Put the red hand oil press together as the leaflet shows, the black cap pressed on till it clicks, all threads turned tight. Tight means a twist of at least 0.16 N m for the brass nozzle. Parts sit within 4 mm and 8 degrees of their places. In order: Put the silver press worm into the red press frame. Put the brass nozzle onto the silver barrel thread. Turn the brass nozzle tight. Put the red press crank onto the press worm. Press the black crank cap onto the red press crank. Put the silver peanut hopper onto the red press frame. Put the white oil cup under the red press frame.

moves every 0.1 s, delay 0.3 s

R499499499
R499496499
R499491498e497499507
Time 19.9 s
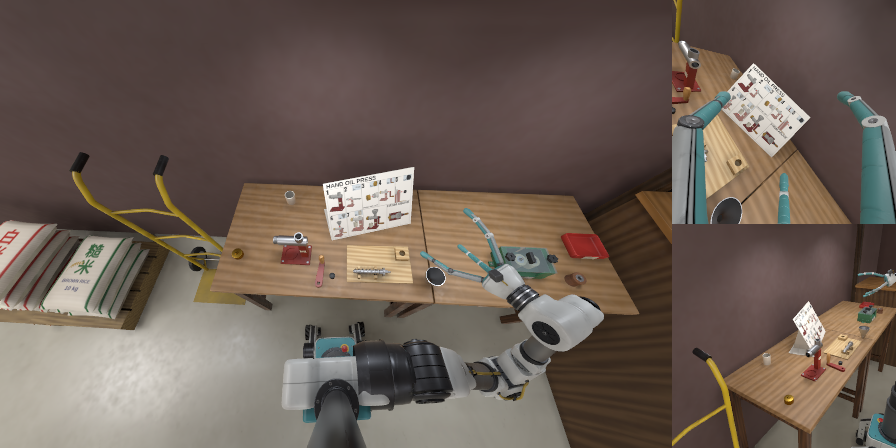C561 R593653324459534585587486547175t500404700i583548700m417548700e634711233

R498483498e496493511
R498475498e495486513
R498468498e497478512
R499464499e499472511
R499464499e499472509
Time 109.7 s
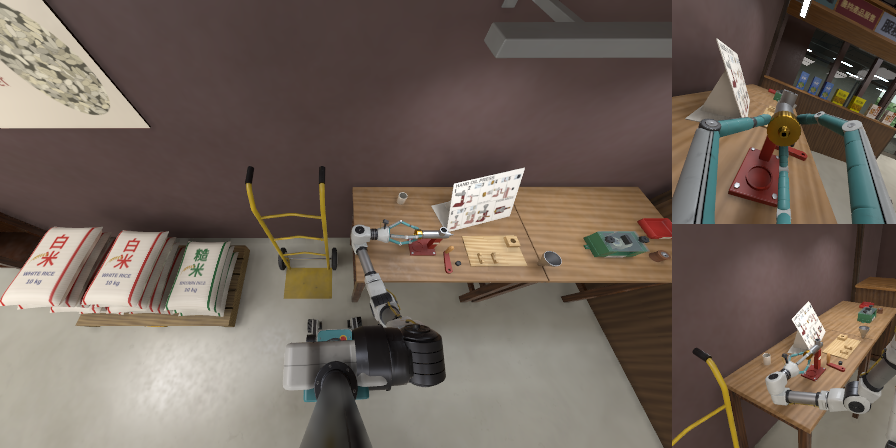C561 R608751376600500501501515401043t500472698i524514699m475513699e555743288

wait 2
R499499499524500500500
R499499499548500499500
R499498499568500499500
R499498498574500499500
R499498498576499500500
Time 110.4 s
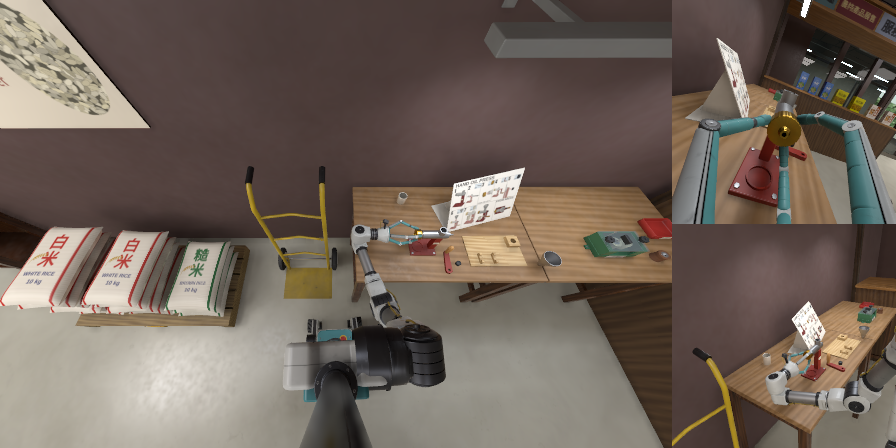C561 R608751376600500501501514401042t500473698i523515699m476514699e555743288

R499498498577499500500
R499499499577500500500
R499499499578500500500
R499499499577500500500
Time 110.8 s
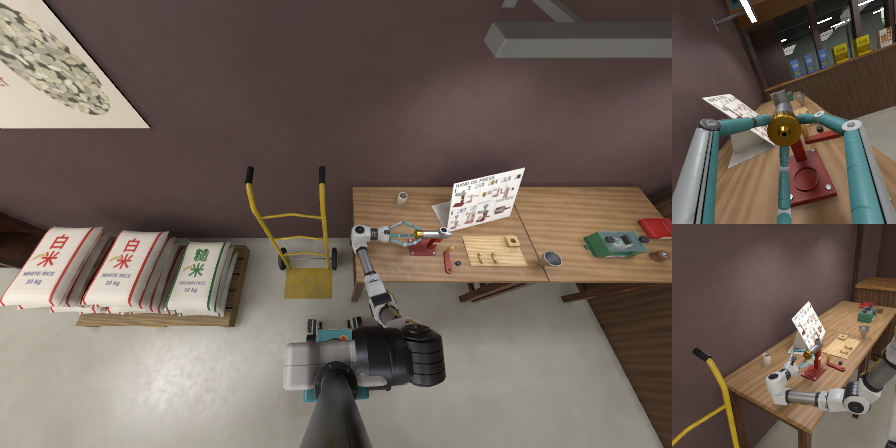C561 R608751376600500501500582443042t500473698i524514699m476514699e554743288

R499499499577500499500
R499499499577500500500t500526492i464480485m535479485
R499499499577500500500
R499499499578500500500
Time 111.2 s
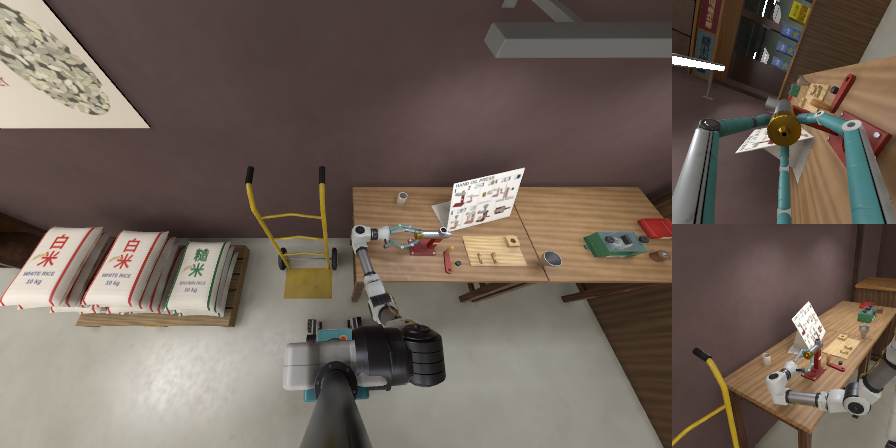C561 R608751376600500501500599516042t500473698i524514699m477514698e554743288

R499498499577500500500
R499498499577500500500
R499498499577500500500
R499498499578500500500
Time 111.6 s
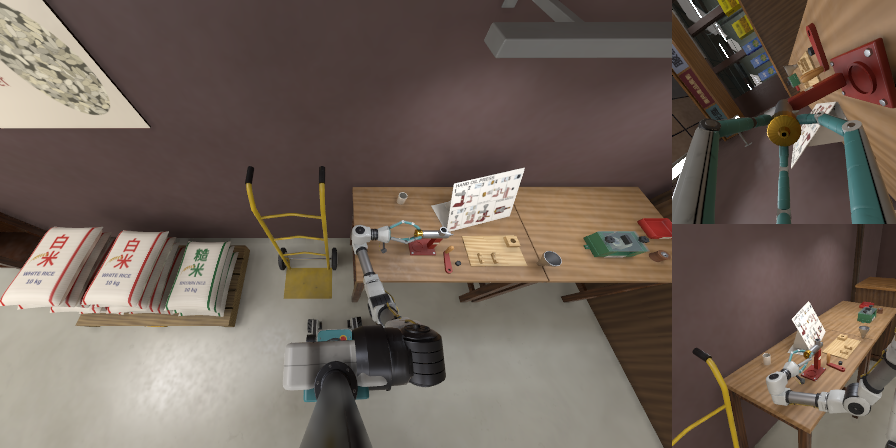C561 R608751376600500501499542591042t500473698i524514699m476514699e553743288

R499498499578500500500
R499498499577500500500
R499498499577500500500
R499498499577500500500
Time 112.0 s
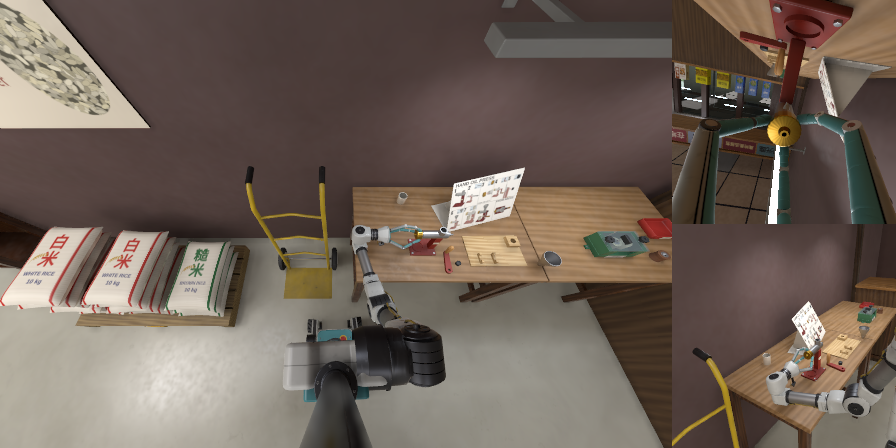C561 R608751376600500501499458591042t500473698i524514699m476514699e552743287

R499498499577500500500
R499498499577500500500
R499498499578500500500
R499498499578500500500
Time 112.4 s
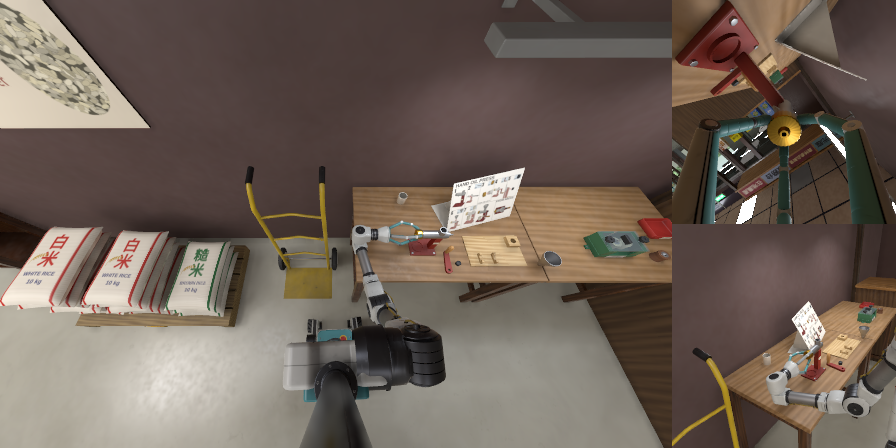C561 R608751376600500501500407537042t500473698i524514699m476514698e552743287

R499498499574500500500t500520495i473484490m528485490
R499498499553500500500t500507499i491494498m510495498
Rt500499500i501500500m499500500
R499498499511500500500t500499500i501501500m499500500
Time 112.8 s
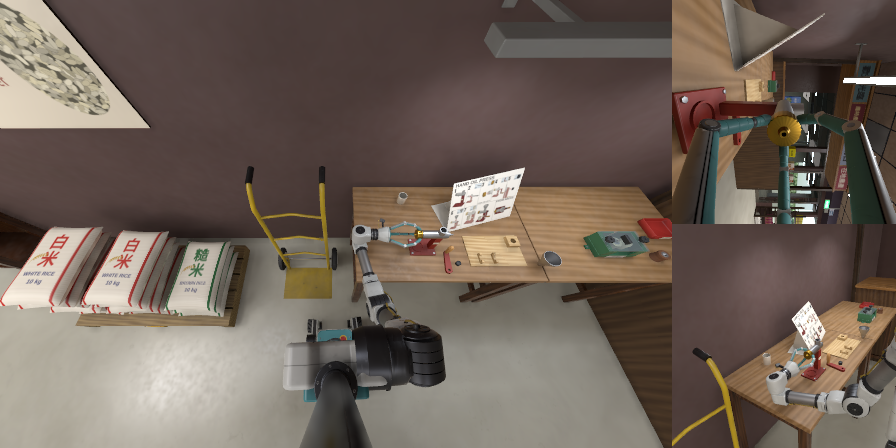C561 R608751376600500501500418443042t500473698i524514699m476514699e551743287

Rt500499500i501501500m499501500
Rt500498500i501501500m499501500
R499499499t500497500i503502500m497501500
hold
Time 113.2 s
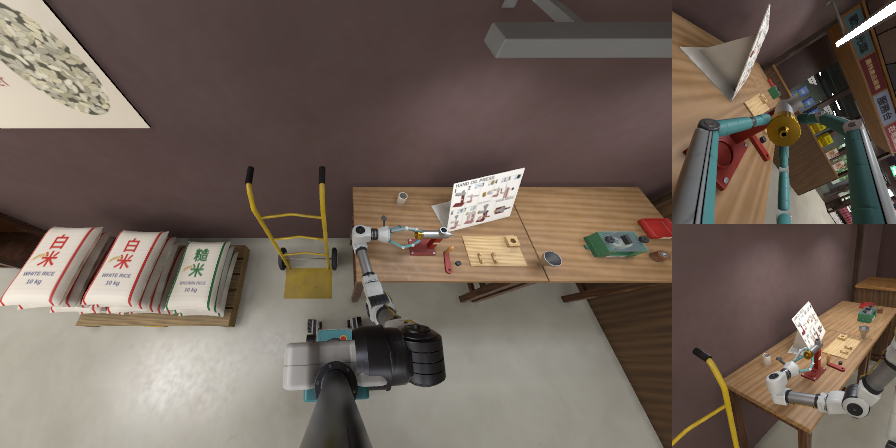C561 R608751376600500501501452412047t500470699i526515699m474515699e551743287

Ri503502500m498501500
Rt500498500i502501500m499501500
Rm499501500
hold
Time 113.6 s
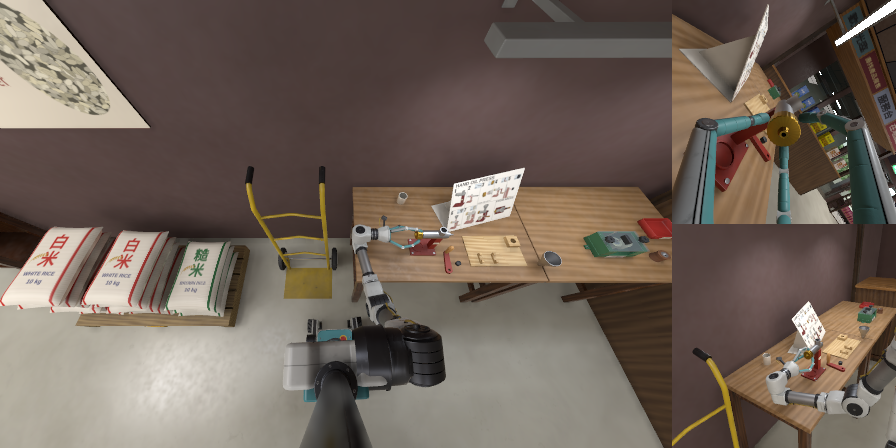C561 R608751376600500501501452412051t500468699i527516699m472516699e551743287

Rt500499501
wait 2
R499498499476500499500i501500500
R499498499452500500500
R499498499433500500500m499501500
R499499499427500500500
R499499498425500500500
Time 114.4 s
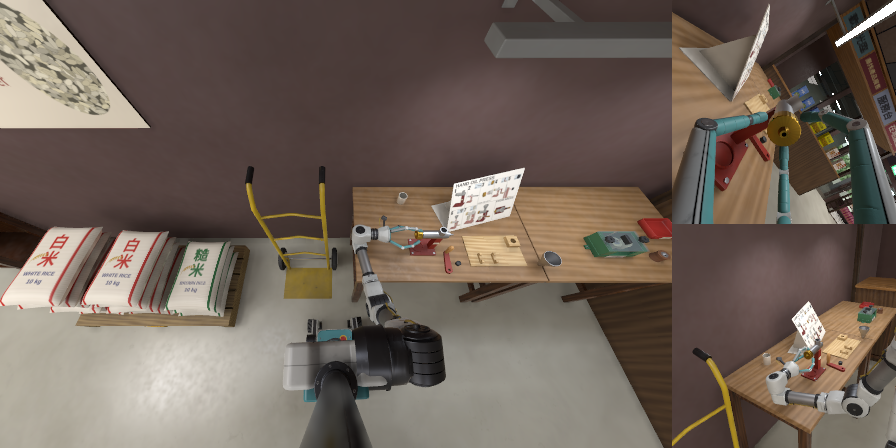C561 R608751376600500501501448415057t500465700i530518699m470517699e551743287

R499499498424500500500
R499498499424500500500
R499498499424500500500
R499498499424500500500
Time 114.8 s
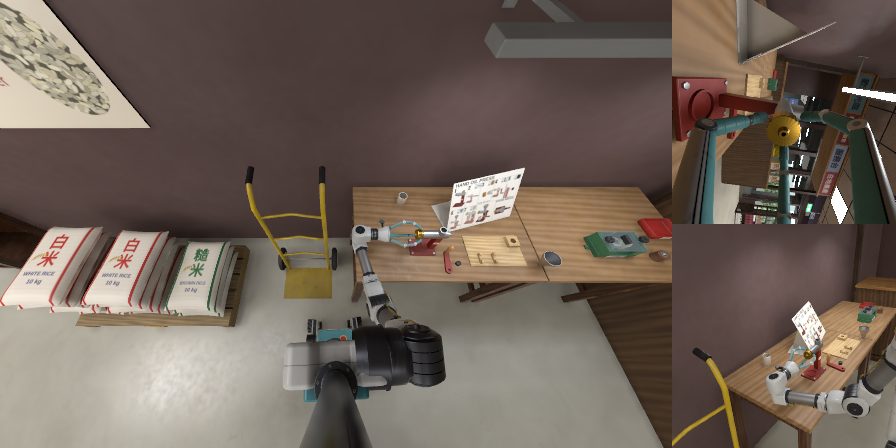C561 R608751376600500501500403476058t500465700i530518699m469518699e552743288

R499498499423500500500
R499499499423500500500
R499499499423500500500
R499499499424500500500
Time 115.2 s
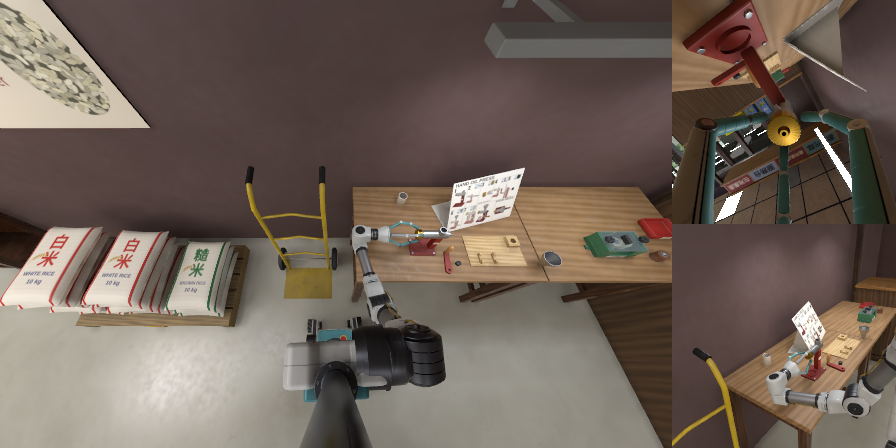C561 R608751376600500501499418558058t500465700i530518699m469518699e552743287

R499498499424500500500
R499498499424500500500
R499498499424500500500
R499498499424500499500
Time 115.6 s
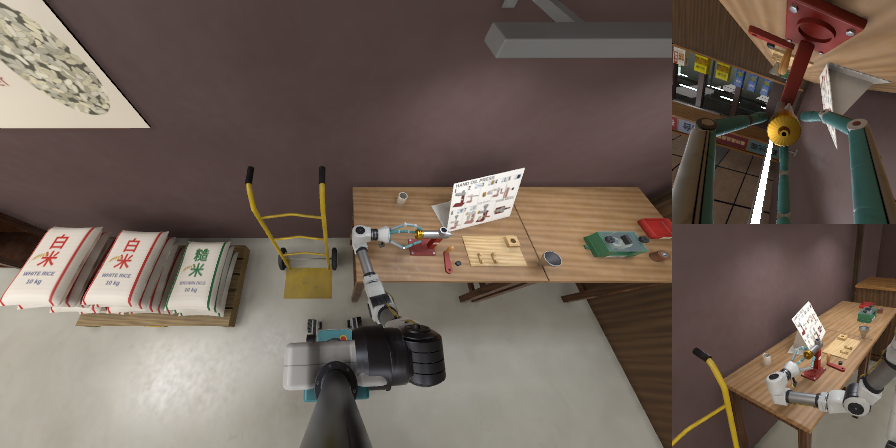C561 R608751376600500501499491600058t500465700i530518699m469518699e553743287

R499499499424500499500t500503500i498499501m502499501
R499499499423500499500i496498500m504498500
R500499499423501500500t500511497i486492497m514492497e500500502
R500498499423501500500t500503499i497498499m503498499
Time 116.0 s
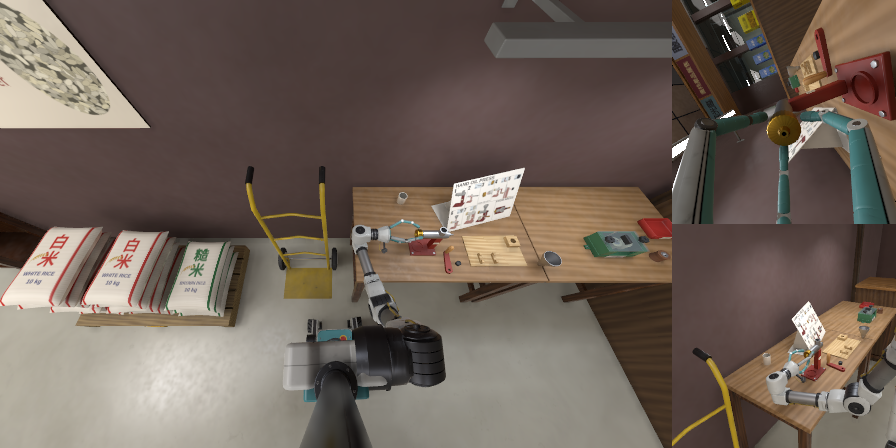C561 R608751376600500501499570572058t500465700i530518699m469518699e554743288

R499498499428500500500t500499501i501500501m499501501
R499498499448500500500t500509499i488491497m513494497
R499499499471500500500t500522494i473484491m528484491
Rt500530490i463478484m538479484
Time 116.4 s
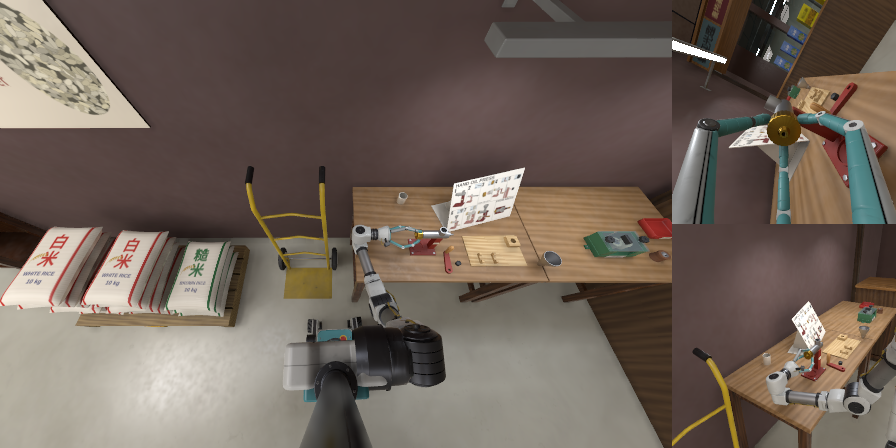C561 R608751376600500501500600493046t500471698i525516699m474514699e554743288

Rt500528490
hold
Rt500527491m536479485
hold
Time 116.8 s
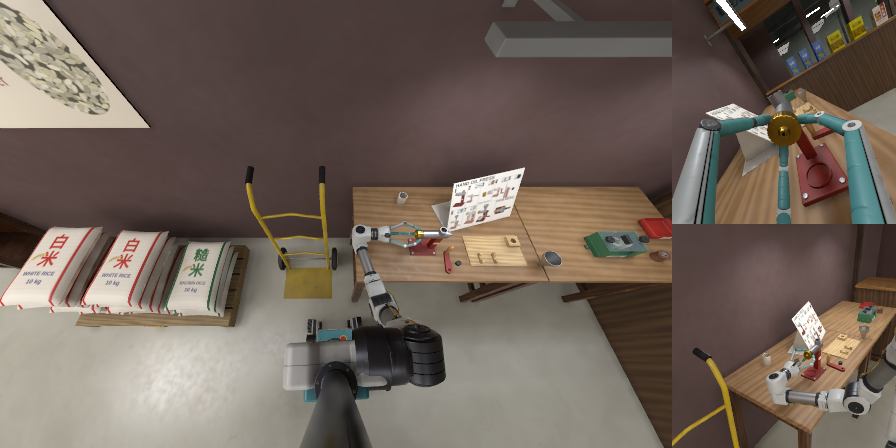C561 R608750376600500501500587450043t500473698i524515699m476514699e554743288

hold
R499499498522500500500
R499499498545500499500
R499499498563500499500
R499499498569500499500
R499499499570500500500
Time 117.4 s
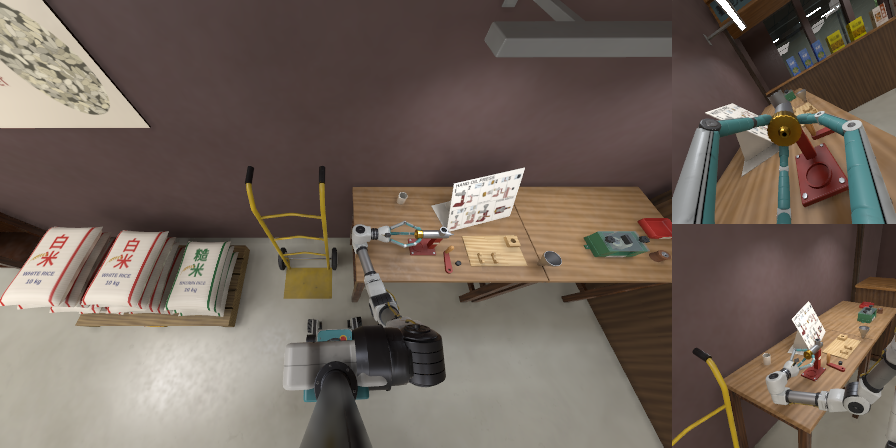C561 R608750376600500501500588453042t500473698i524514699m477514699e554743288

R499499499571500500500
R499499499571500500500
R499499499572500500500i463480485
R499499499572500500500
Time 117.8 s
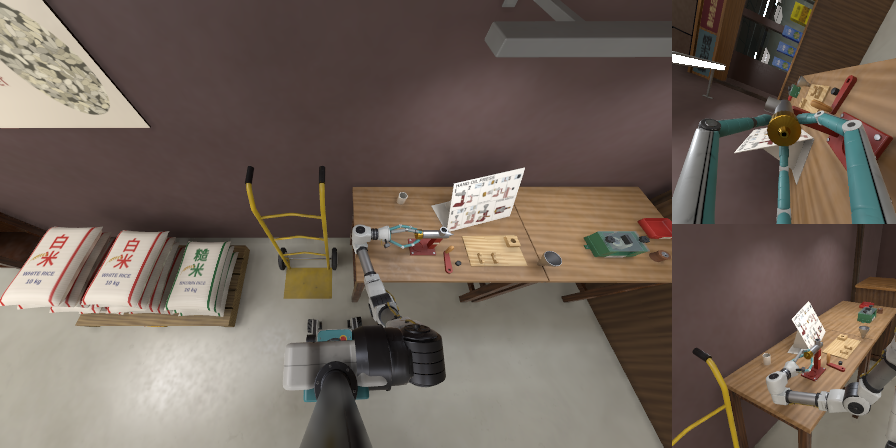C561 R609750376600500501500599514042t500473698i524514699m476514699e554743288

R499499499570500500500
R499499499559500499500
R499499499548500500500
R499499499539500500500
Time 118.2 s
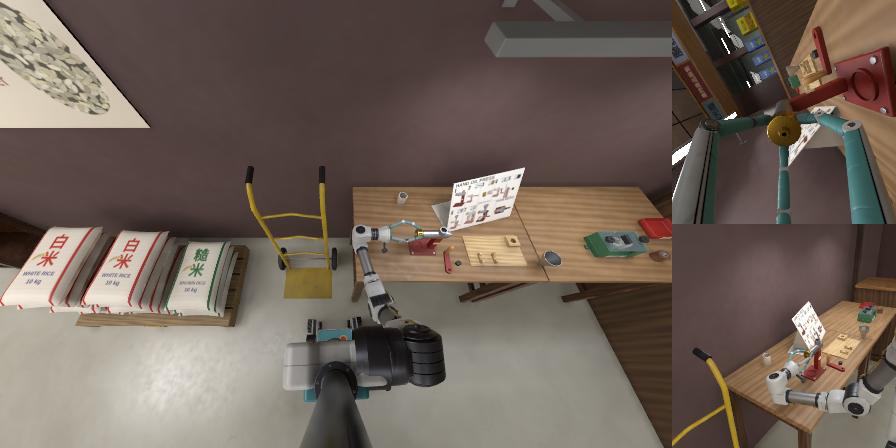C561 R609750376600500501499550587042t500473698i524514699m476514699e553743288

R499498499535500500500
R499498500533500500500
R499498500533500500500
R499498500533500500500
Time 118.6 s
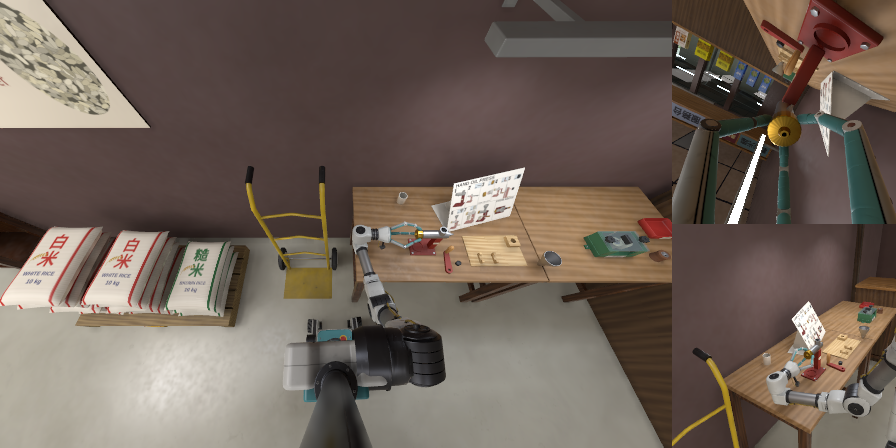C561 R609750376600500501499497600042t500473698i524514699m476514699e553743287

R499498499533500500500
R499498499533500500500
R499498499533500500500
R499498500533500500500
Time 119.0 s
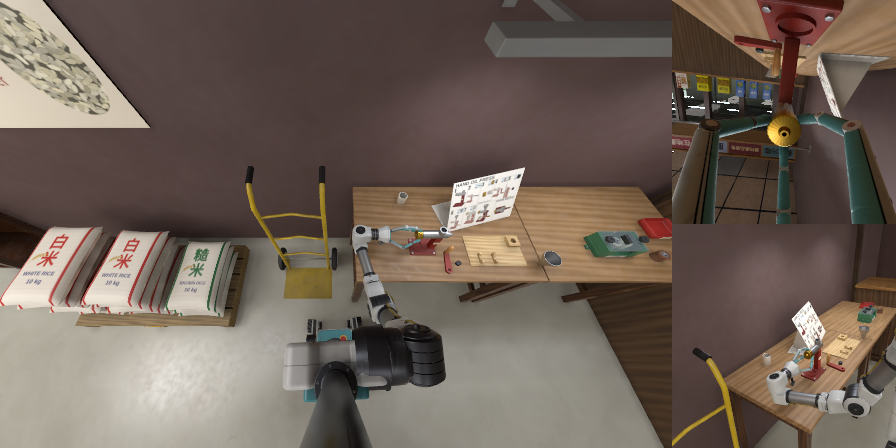C561 R609750376600500501499456590042t500473698i524514699m476514699e553743287

R499499500533500500500i462481485
R499499500533500500500
R499499500533500500500i460483484m533477485
R499499500534500500500
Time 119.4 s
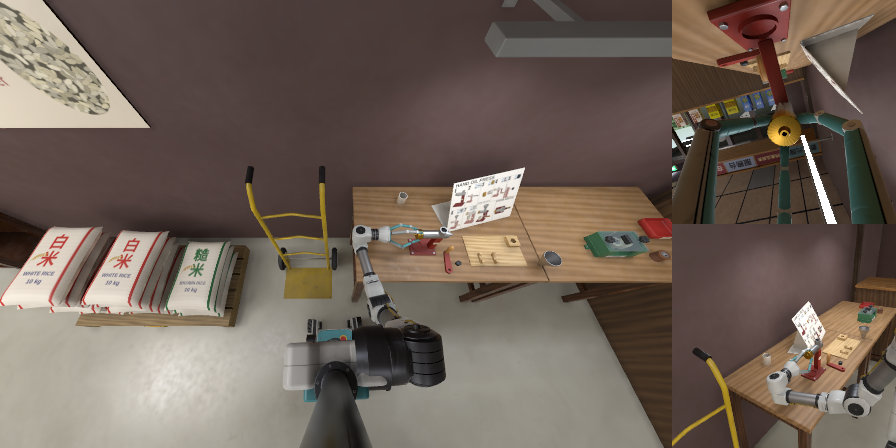C561 R609750376600500501499430571042t500473698i525513699m477514699e552743287

R499498500534500500500t500526492i459485484m532475485
R499498500534500500500
R499498500533500500500i458489484m530471485
R499498499500500500500i456492484m527467485
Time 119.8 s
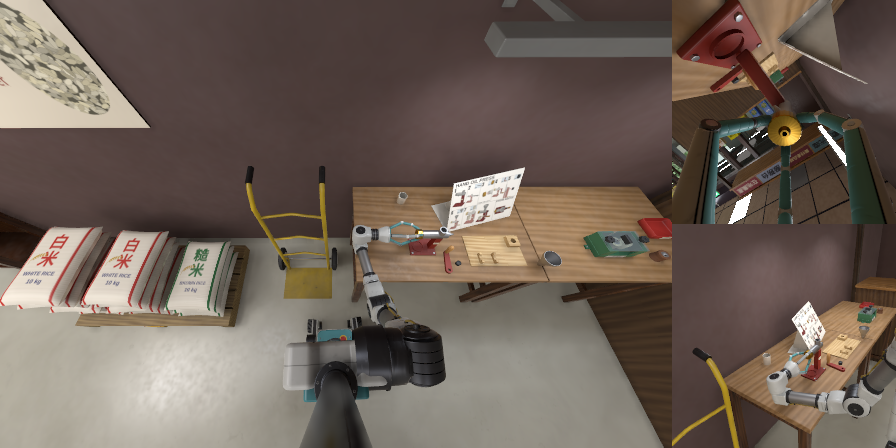C561 R609750376600500501500407537042t500473698i526512699m478516699e552743287

R499498499i454496484m524463485
Ri457499485m525461484
hold
Ri460497486m529463484
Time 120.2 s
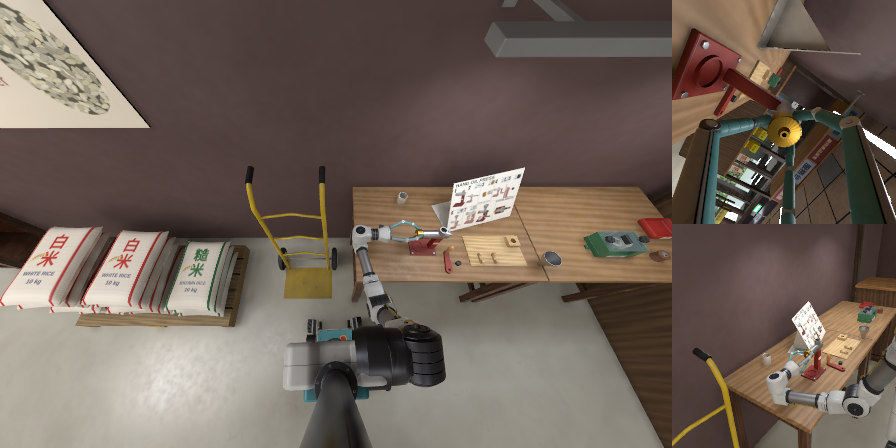C561 R609751376600500501500400508042t500473698i526506698m481521698e552743287

Ri460498486m529462484
R499498495502500500500i459499485m528461483
R499498495503500500500
R499498495505500500500i459499486m528460483
R499498495505501500500
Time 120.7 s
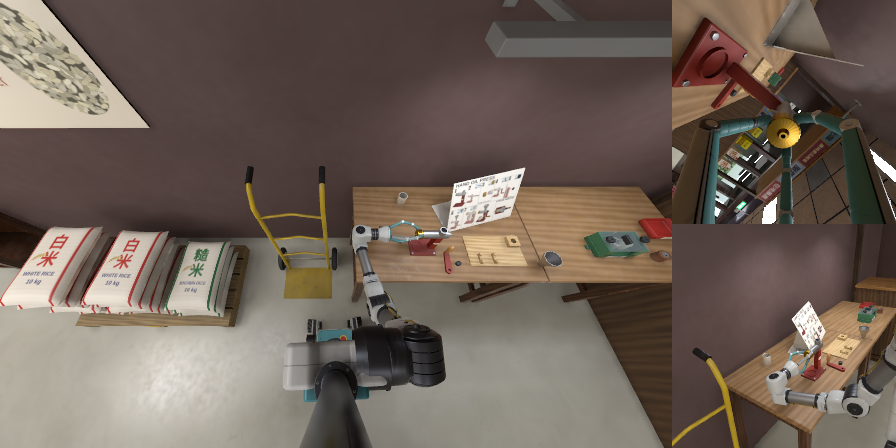C561 R609751376600500501500402520042t500473698i523509698m477519699e552743287

R499498495505501500500i460500486m527458483
hold
Ri459502486m526457482
hold
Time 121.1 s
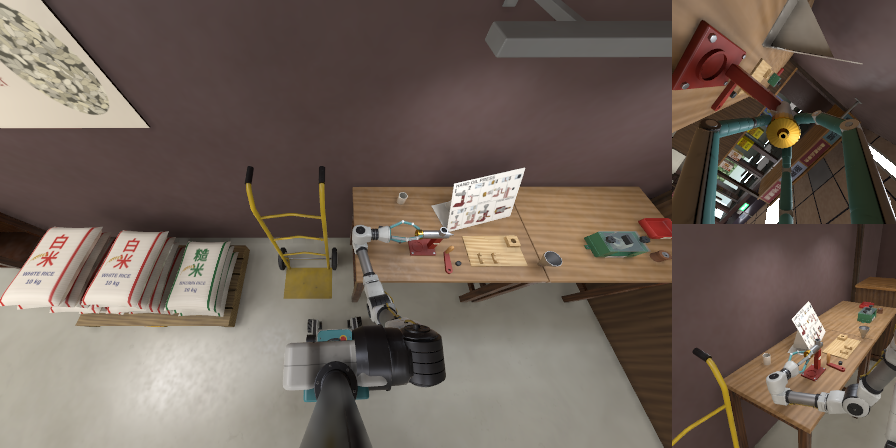C561 R609751376600500502500401517042t500473698i523510698m477519699e552743286

Ri459503486m526457482
hold
R499498498500500500500
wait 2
Ri462499486
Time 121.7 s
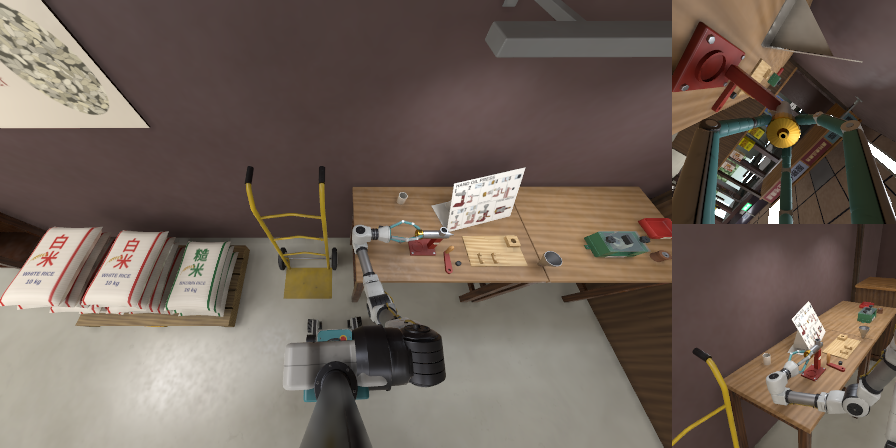C561 R609751376600500501500401515042t500473698i522513698m477518699e552743286

hold
R499498499500500500500
hold
Ri463499487
hold
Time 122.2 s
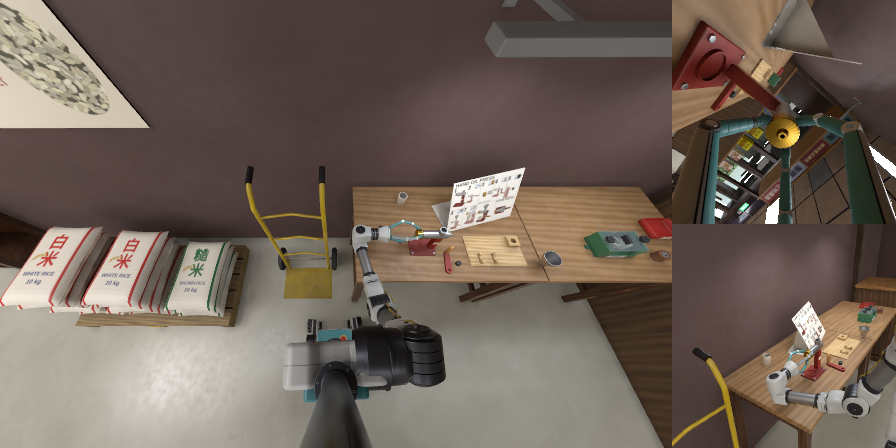C561 R609751376600500502500401517042t500473698i520514698m475517699e552743287

hold
R499499499500500500500i467496488
Rt500529491i494481497m528460482
Rt500530491i504478500m528462482
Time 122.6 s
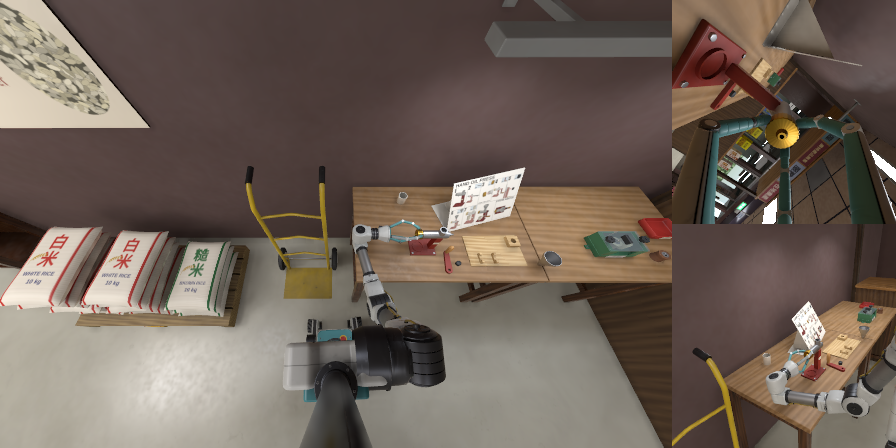C561 R609750377600500502500402519043t500471698i510523696m475515699e552743288

R499501499i506476500m529463482
Ri506475500m531463482
Ri507474500m530464482
Rt499532490i508472499m530466482
